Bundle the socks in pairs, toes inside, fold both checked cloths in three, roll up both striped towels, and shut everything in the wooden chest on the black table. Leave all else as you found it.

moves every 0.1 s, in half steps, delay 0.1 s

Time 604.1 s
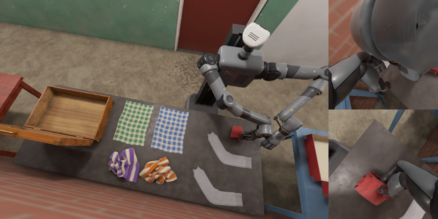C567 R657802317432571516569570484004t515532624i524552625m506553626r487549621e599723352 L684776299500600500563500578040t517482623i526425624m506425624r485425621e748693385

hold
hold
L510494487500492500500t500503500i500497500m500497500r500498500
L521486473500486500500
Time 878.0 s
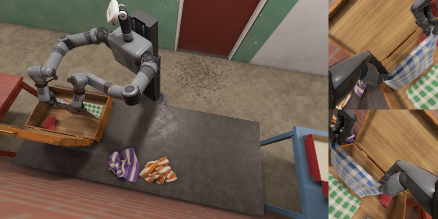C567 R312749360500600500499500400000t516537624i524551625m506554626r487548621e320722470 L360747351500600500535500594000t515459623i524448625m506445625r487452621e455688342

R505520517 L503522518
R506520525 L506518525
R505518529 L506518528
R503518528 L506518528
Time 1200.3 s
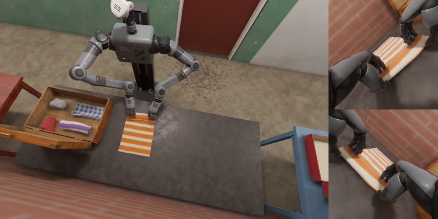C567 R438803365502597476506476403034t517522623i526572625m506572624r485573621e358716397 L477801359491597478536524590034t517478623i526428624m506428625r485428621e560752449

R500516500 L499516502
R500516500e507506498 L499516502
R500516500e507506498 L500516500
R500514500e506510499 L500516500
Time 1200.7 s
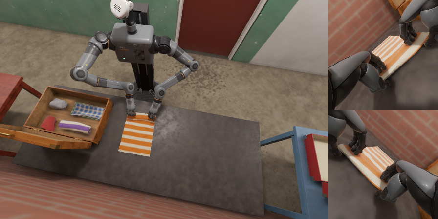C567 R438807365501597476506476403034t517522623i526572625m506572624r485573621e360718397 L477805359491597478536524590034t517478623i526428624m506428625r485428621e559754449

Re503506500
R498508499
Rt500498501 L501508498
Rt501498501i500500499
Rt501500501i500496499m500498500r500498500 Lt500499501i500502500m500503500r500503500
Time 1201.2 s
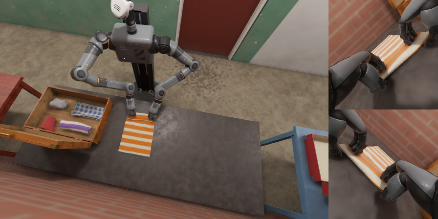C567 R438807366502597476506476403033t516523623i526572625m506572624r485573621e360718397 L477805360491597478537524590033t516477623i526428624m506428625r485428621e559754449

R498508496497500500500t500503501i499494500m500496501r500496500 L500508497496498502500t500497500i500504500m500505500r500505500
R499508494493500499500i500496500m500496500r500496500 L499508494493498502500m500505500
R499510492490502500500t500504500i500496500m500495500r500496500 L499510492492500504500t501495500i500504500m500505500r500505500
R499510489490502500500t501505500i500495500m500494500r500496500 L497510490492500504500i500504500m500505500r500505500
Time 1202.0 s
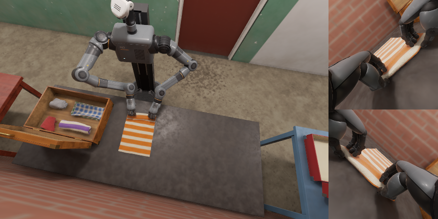C567 R438807364502595469506469405014t517531623i525561625m506561625r486564621e361720397 L476805358488595471536531588016t517471623i525437624m506439625r486439621e557757452

R497508490t500503500i500495500m500495500r500496500 L499508492t500497500i500504500m500505500r500505500
R498506493t500503500i500495500m500495500r500496500 L501508493t500497500i500504500m500506499r500505500
R498506493t500504500i499495500m500495500r500496500 Lt500496500i500504500m500506499r500505500
Rt500504500i499494500m500494500r500496500 Li500504500m500506499r500505500
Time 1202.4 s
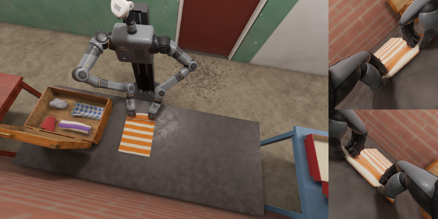C567 R438807362502595469506469405007t517533624i524556625m506556625r486559621e361720397 L475805357488595471536531588012t517470624i525441625m506442625r487445621e556757452

Rt500505500i499494500m500494500r500496500 L501508496t499500500i500505500m500501499r500506500
Rt500506500i499493499m500494500r500496500 Li500505500r501506500
Rt500503499i500496499m500497499r500495500 Li499506500m500500499
Rt501520493i499487495m500493496r501492500 Lt500499500i499507500
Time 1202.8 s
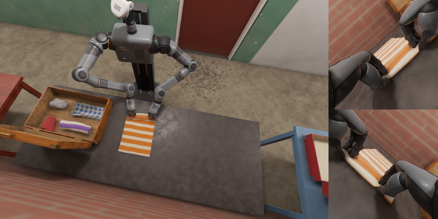C567 R438807362502595468506468405003t517533625i524552625m506553626r487554621e361720397 L475805357488595471536531588011t517471624i524445626m506442624r487450622e556758452

Rt504535484i498479490m500488493 Li499508499r500502499
Rt506546475i498473486m500485492 Lt501489498i499507497m500503499r500500499
Lt502473491i499515493m500507497r500501499
Rt506544476 Lt505460482i498521489m500512495
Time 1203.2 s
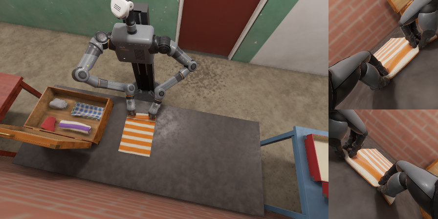C567 R438807362502595468506468405000t517535624i524552625m506551625r487548621e361720397 L475805357488595471536531588006t518468624i524449625m506443624r487451621e556758452

L501508498t505459479i498524487m500513494
Li498525487
Lt505461479m500512494
R498506499503500500500 L502506497503500500500t505461479i498526487
R497496495514500498500 L501496493514498498500m500513494
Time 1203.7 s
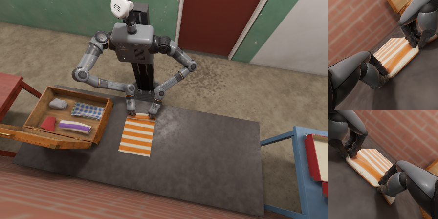C567 R438807362502595469506469405000t517535624i524552625m506551625r487548621e361720397 L475805357488595471536531588001t518465623i524449625m506445624r487451621e556758452

R495488491525500497500e483462502 L502488488527498496500t505460478i498527486
R494484485531500496500e483452502 L502484484531500494500m500513494r500501500
R495482483532500495500e485452503 L501484480531500494500
R496482479529500495500 L499484479531500494500t506460478m500512494
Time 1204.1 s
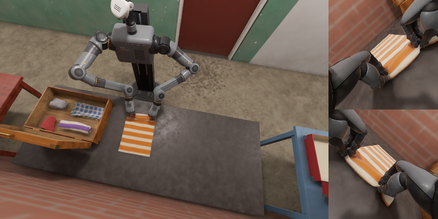C567 R437804360505599489505489401000t517535624i524552625m506550625r487548621e357712398 L475802354491599491536512593000t517464623i524450625m506448624r487452621e559751438

R495484478529500495500 L497484475532500495500
R494488472531498496500t507544476 L497486472531500496500e488470432
R494490469531498496500 L496488469529500495500m500512494
R495490468531500496500 L498490468531500494500
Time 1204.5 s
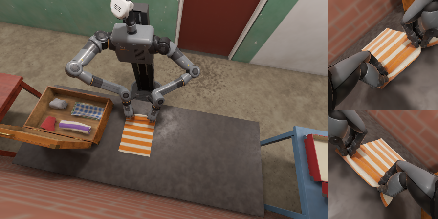C567 R436801355508599512505511401000t517535624i524551625m506550625r487548621e357704398 L475800349495599514536489593000t517464623i524450625m506448624r487452621e556745424

R494492469531500496500e522462492 L496492466531500494500
R492496468529500495500m500487493 L495494465529500495500t506460478
R492498468529500495500 L495496465529500495500
R494502469531500496500 L496500466529500495500
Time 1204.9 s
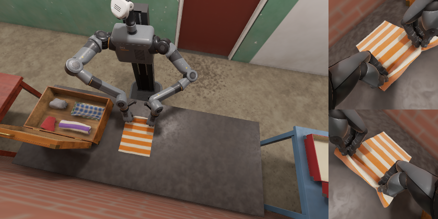C567 R435800349512594533506533406000t517534624i524551625m506549625r487548621e362698396 L474798343498593536535467588000t517464623i524450625m506449624r487452621e548743411

R494502469531500496500 L495502468529500495500
R496506473532500495500 L495506471529500495500
R496508476532500495500 L496508473529500495500
R496512479531500496500t507545475 L497510478531500494500
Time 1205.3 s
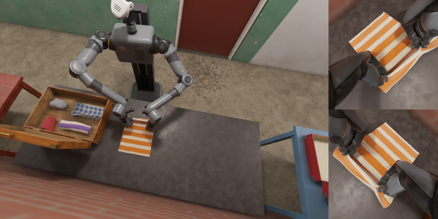C567 R435801343515583554507553416000t516534624i524551625m506549624r487548621e368703393 L473799337501583556534447578000t517463623i524450625m506449624r487452621e537742401

R497514485529498495500 L497512482531500494500
R499514489529498495500 L497516488529500495500
R498514493528500497500m500488493 L499516492527500496500
R500510497518500497500 L501508496515500497500
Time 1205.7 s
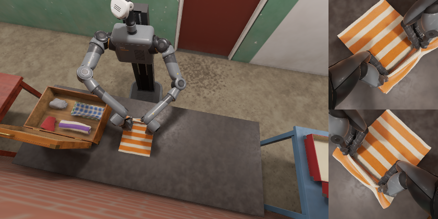C567 R434803341517569570509570429000t516534624i524550625m506548624r487548621e375713391 L473802335504568573532430564000t517463623i524450625m506449624r487452621e524740393

Lt506460478
hold
hold
hold
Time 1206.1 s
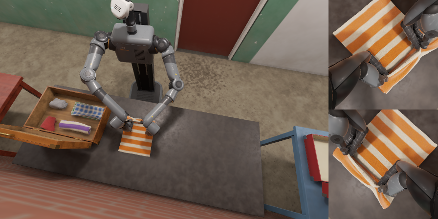C567 R434804341518567572510572431000t516534624i524550625m506548624r487548621e377715391 L473802335504567574531429563000t517463623i524450625m506448624r487452621e523740392

R498498499t507545476 L500498497t506461479
R498494499t504533486i499485493m500497497r499506501e505488497 L500496497t503473488i499515493m500504497r499494501
R498492499t501507496i501506499m500513500r499514501e504488498 L498492499t501497498i501493500m500490500r499486501
R500492497t500488500i502521500m500523502r498523501e504494498 L500492500t500515500i502480500m500481500r498475502
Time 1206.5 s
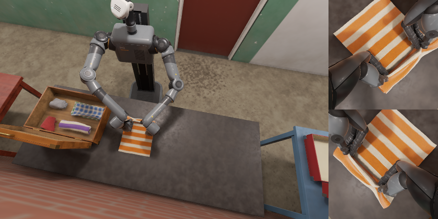C567 R434803341518567572510572431000t516535624i524552625m506552624r487553622e377713391 L473801334504567574531429563000t517463623i524447625m506446624r487447622e523740392

R498490496t501484499i502522499m500518500r498517500 L500490497t500519501i502479500r498481500
R499488494t501482500i502520499m500516500r499509499 L499488494t500519501i502481499m500485500r499490499
R499488492t500492500i501508500m500506499r499506499 L498488493t500508500i501492499m500494500r500496498
R499488494t500498500i500501500 L498488493i500499499
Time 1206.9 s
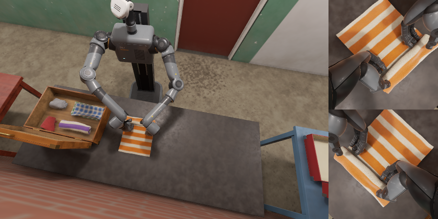C567 R434800340518567572510572431038t517520623i526575624m506573624r485570621e377712391 L472799333504567574531429563038t517480623i526426624m506427624r485429621e522739391

R499488494 L498488493t500499500i500501500
R499486494499500502500t500501500 L498486493
R499484494489498504500 L499484494490504500500
R501480498481496508500 L501480498480506499500
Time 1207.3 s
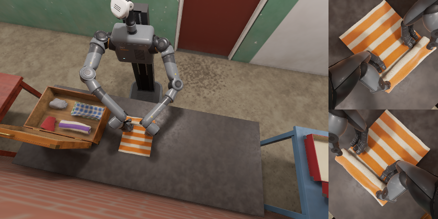C567 R434798338517569570509570429037t517520623i526573624m506573624r485573621e377710391 L472796332505569572532430564036t517480623i526427624m506427624r485427621e523737391

R502478501477496507500 L500478503476506501500
R502478504477496507500 L499478504475506503500
R499480502475496509500 L499480502476506501500
R500482503475496509500 L499482502476504501500
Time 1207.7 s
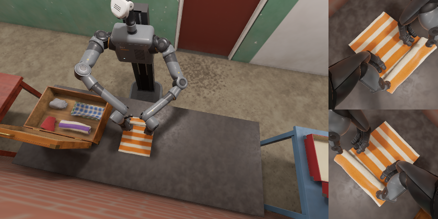C567 R434794338510581557508557418037t517520623i526573624m506573624r485573621e372701392 L472792332508581558535444575036t517480623i526427624m506427624r485427621e531738395

R501484511474498507500 L501486511473502502500
R504486521471500505500 L505488522471502505500e558498536
R503486528469500504500e483450515 L508488529469500506500e560498543
R502488530471500505500 L506488531471500505500
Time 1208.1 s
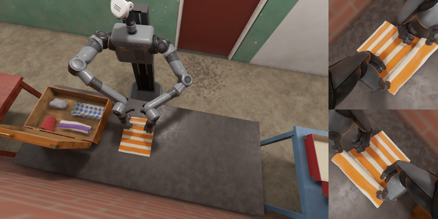C567 R434791341506592538507538408037t517520623i526573624m506573624r485573621e368691395 L473789335506592539537462585036t517480623i526427624m506427624r485427621e543738402

R503490528471500505500 L506490528471500505500
R503492528469500504500 L504492527471500505500
R503494525472500503500 L506498528473500504500
R503498525473500504500 L506502528473500504500
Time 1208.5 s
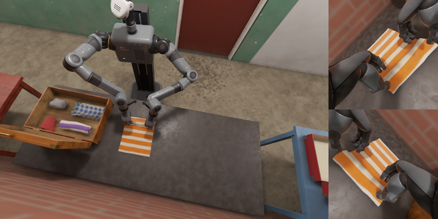C567 R435789346503598517506517402037t517520623i526573624m506573624r485573621e364687397 L474788340503598518538483591036t517480623i526427624m506427624r485427621e552739412

R503502525473500504500 L506504528473500504500
R504504527475500503500e489514501 L506504528473500504500
R503504525475500503500e493516499 L506504528476500504500
R501504524475500503500e494518498 L504504527478500503500
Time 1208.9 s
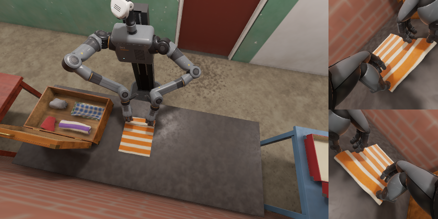C567 R435789351500600498506498400037t517520623i526573624m506573624r485573621e362690397 L475788345500600498539502592036t517480623i526427624m506427624r485427621e558740423

R503502515 L502502517485500503500
hold
R500500500500500500500
R498502499
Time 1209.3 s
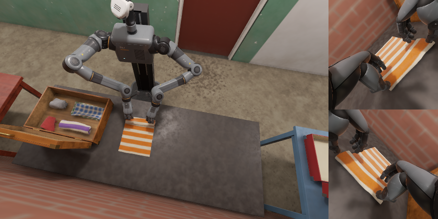C567 R436790353499600492506492401037t517520623i526573624m506573624r485573621e362692397 L475789347498600491538509592036t517480623i526427624m506427624r485427621e560741427

hold
R500502500499500502500 L500502500r500499500
R502512501493500499500 L500514503495500503500
R502526501487500497500 L500526503488500506500
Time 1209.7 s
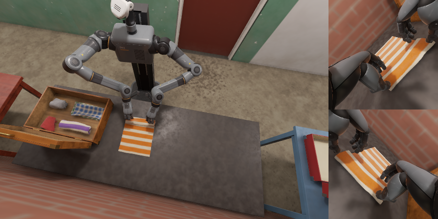C567 R435791353499599489506489401037t517520623i526573624m506573624r485573621e362693397 L475790347497599490538510592036t517480623i526427624m506427624r485426621e560742428

R500534503484500498500 L501532506487498507500
R502534501484500498500 L501532506487498507500
R502532501484500498500 L501532506485498509500
R502532501485500496500e507538495 L501530506485500509500
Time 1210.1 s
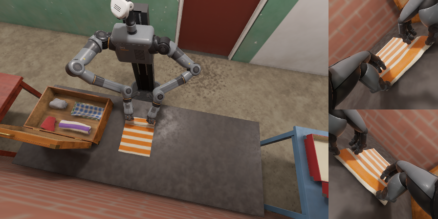C567 R436798353500598478506478403037t517520623i526573624m506573624r485573621e362703395 L475796348492598479536522591036t517480623i526427624m506427624r485426621e559749435

R500520500490500497500e504518495 L499520504
L499508502497500500500
hold
hold
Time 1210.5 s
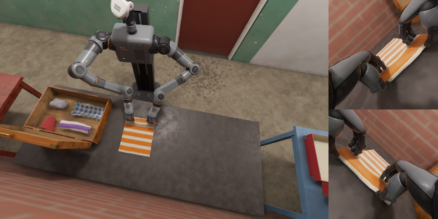C567 R436801353502596473506473404037t517520623i526573624m506573624r485573621e363705395 L475799348490597476536526590036t517480623i526427624m506427624r485426621e558751438

R500506500 L500506500
R500514500 L500512500
R500518500 L500516500
R500516500 L500516500
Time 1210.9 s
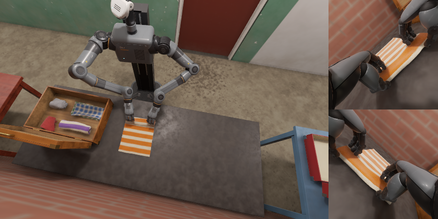C567 R436803353502596474506473404037t517520623i526573624m506573624r485573621e363707395 L475801348490597476536526590036t517480623i526427624m506427624r485426621e558752439

R500516500 L502516501
R499516502 L500516503
R499516502 L499516502
R500514500 L500516500
